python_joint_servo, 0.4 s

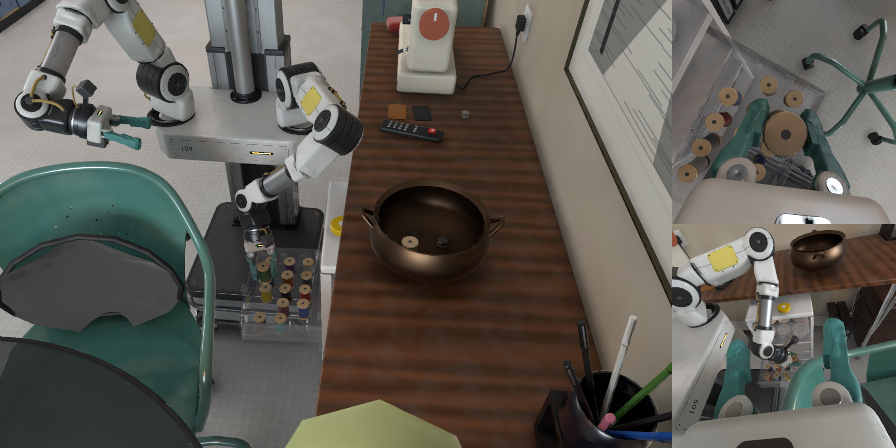R joints 30 16 18 106 -118 -96 -129, 417 -87 954, -12 95 -27, 99 15 8, 72. L joints 31 78 42 130 35 -70 137, 380 120 527, 51 20 -83, 30 -95 -4, 29. Torso joints 437. Camera 1300 397 1545, -74 -8 -67, -10 99 0
right.servo_j([0.520, 0.273, 0.317, 1.848, -2.054, -1.669, -2.251])
right.gripper.move(0.072)
left.servo_j([0.543, 1.366, 0.725, 2.272, 0.618, -1.220, 2.392])
left.gripper.move(0.029)
torso.move(0.437)

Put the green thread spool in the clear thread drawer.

right.servo_j([0.520, 0.274, 0.317, 1.847, -2.054, -1.669, -2.251])
left.servo_j([0.494, 1.501, 0.566, 2.156, 0.314, -1.079, 2.364])
left.gripper.move(0.000)
